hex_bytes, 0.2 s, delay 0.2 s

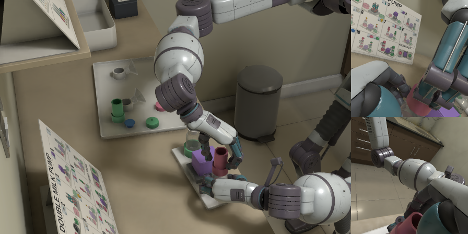R 112 1062 1102, 4 100 1, 92 -3 -40, 44, tips 21 26 154, 33 90 154, 10 90 155. L 116 1140 1096, -15 53 83, 98 1 17, 41, tips 21 -27 153, 34 -89 155, 8 -89 154. Base. Camera 1213, -1 64 77, 100 1 0

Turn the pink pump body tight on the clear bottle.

7FB8087F18198134469F9800800800800800800800800800800800800800800800C79800800800800800800800800800800800800
